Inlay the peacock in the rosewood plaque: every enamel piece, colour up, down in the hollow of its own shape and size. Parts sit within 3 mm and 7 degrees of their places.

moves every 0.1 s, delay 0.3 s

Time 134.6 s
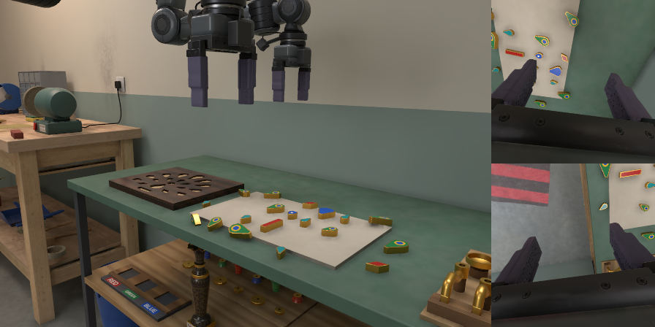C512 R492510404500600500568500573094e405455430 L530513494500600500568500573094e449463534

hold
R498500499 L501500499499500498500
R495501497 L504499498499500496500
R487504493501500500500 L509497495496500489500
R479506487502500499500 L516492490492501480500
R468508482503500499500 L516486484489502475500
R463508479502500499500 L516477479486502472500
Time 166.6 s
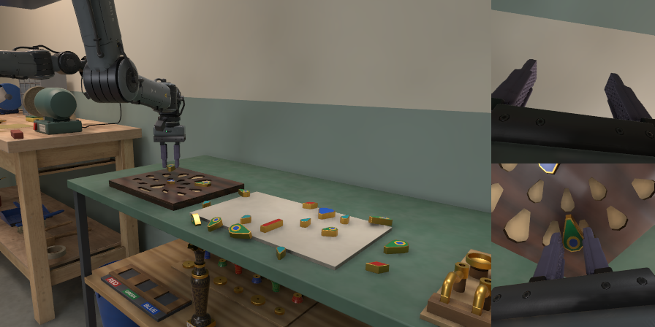C512 R440569548500600499400500493028e429500460 L399497593569517570429496571094e307488482

hold
R500500500
hold
hold
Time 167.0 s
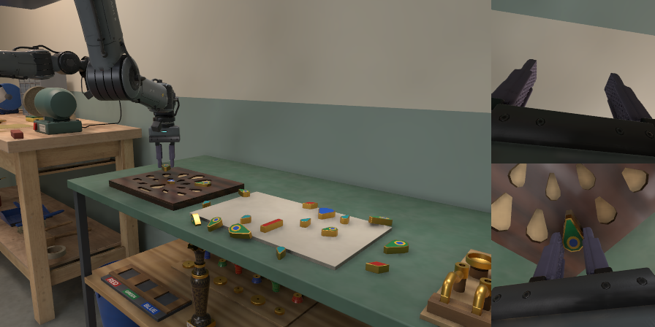C512 R437570552500600500401500488028e428499463 L399497593569517570429496571094e307488482

R500502500
R500506500
R501508500
R501508500
R500508500501499500500
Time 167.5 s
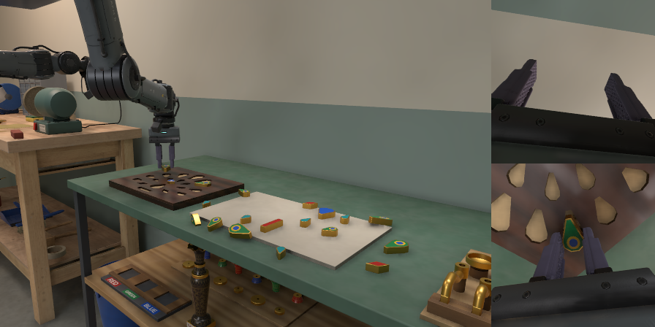C512 R437571552500600500401500488028e428499463 L399497593569517570429496571094e307488482

R499507500
R500505500500500500500
R500504500
R500502500
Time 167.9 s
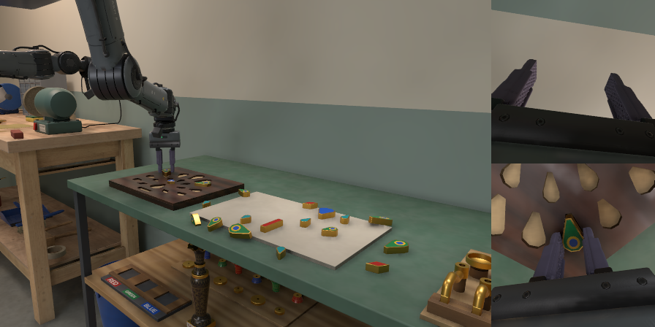C512 R437575552500600501401500487028e429499464 L399497593569517570429496571094e307488482

hold
hold
R500500500
hold
hold
hold
R500500500500500500510
R500500500500500500507
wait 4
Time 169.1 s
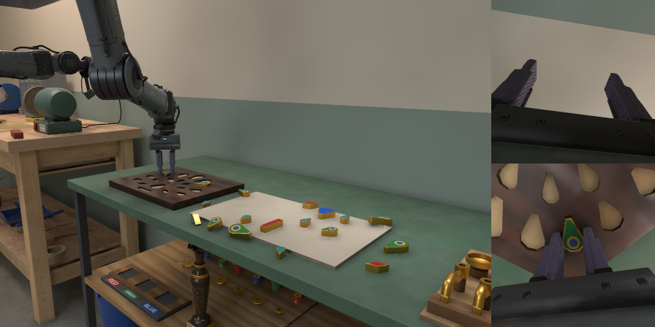C512 R437576552500600501401500487028e429499464 L399497593569517570429496571094e307488482

R500498500
R500494500
R501489499
R505486496500499500500
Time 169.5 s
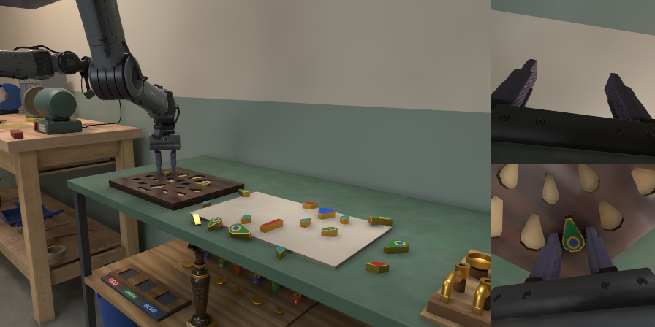C512 R437576552500600501401500488035e429499464 L399497593569517570429496571094e307488482

R513485491500497500500
R525488482499493500500
R536493474499491500500
R543497469500489500500
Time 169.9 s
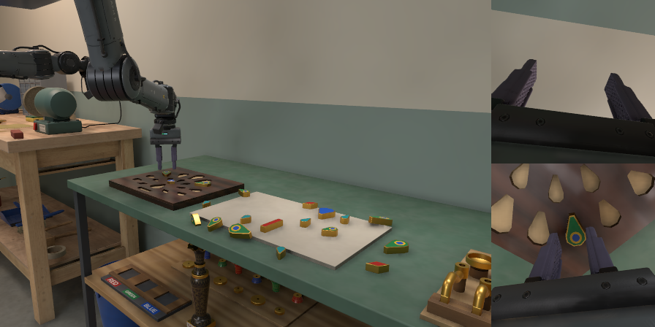C512 R438571550500600501401500486035e429500462 L399497593569517570429496571094e307488482

R545499467500488500500
R546500467500489500500
R546501467499489500500
R546500467499488500500
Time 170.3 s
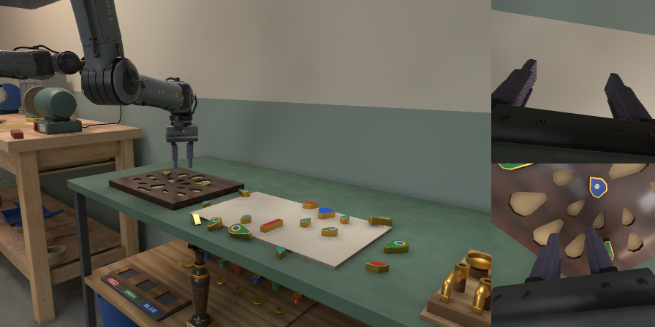C512 R455568538500600501404500472035e430502454 L399497593569517570429496571094e307488482

R546500468500488500500
R546502468500489500500
R544503468500489500500
R542503470500489500500
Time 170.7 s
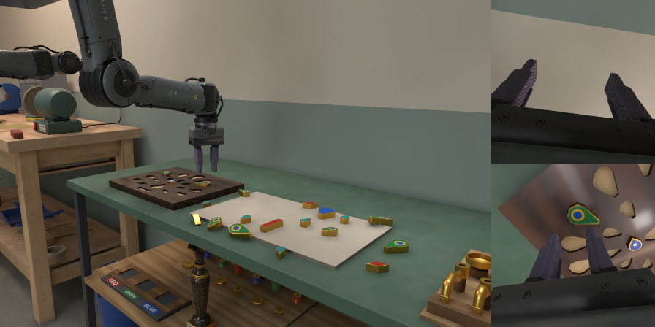C512 R475568523500600500411500455035e431502448 L399497593569517570429496571094e307488482

R536505474500491500500
R528505480500493500500
R519504486499495500500
R510504492
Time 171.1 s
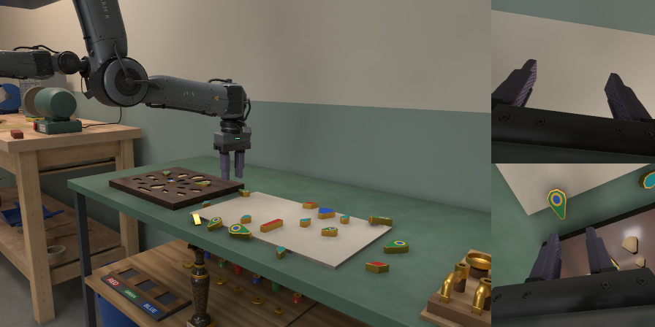C512 R494569509499600500420500440035e436502446 L399497593569517570429496571094e307488482

R505503497500499499500
hold
R500500500500500500500
hold
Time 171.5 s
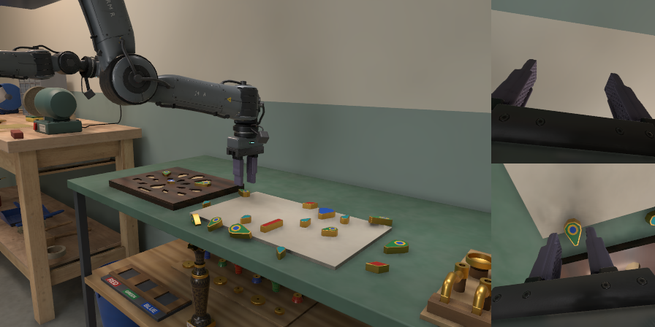C512 R501571503499600500424499435035e442501445 L399497593569517570429496571094e307488482

hold
R499504500
R499508499
R499511499
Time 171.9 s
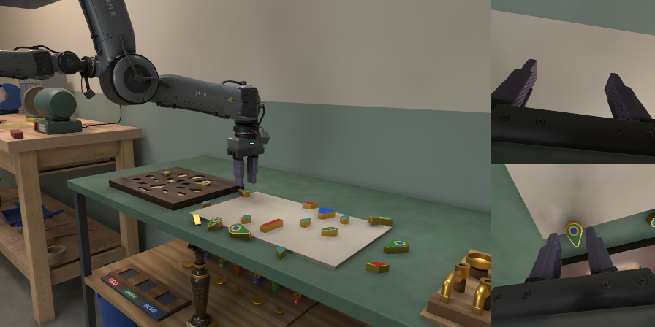C512 R501571503500600500424500435035e442501444 L399497593569517570429496571094e307488482

R500512500
R500510501
R500506500
hold
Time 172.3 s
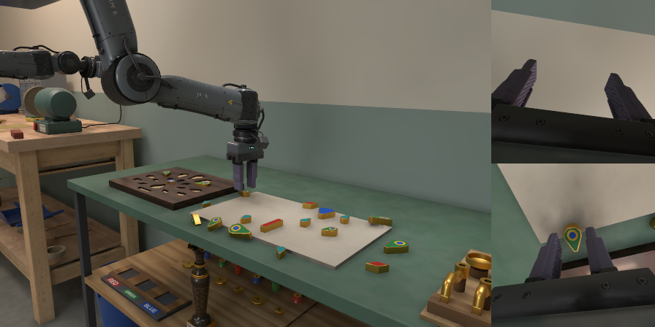C512 R501575503500600500424499435035e444501443 L399497593569517570429496571094e307488482

hold
R500500500
hold
R500500500500500500465
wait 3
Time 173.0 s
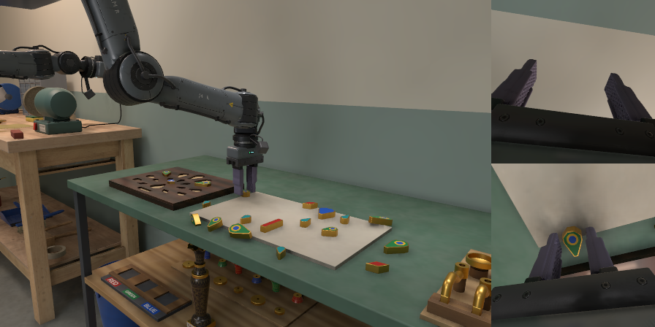C512 R501577503500600500424500435035e445500442 L399497593569517570429496571094e307488482

hold
hold
R500499500
R500494500
R500488500
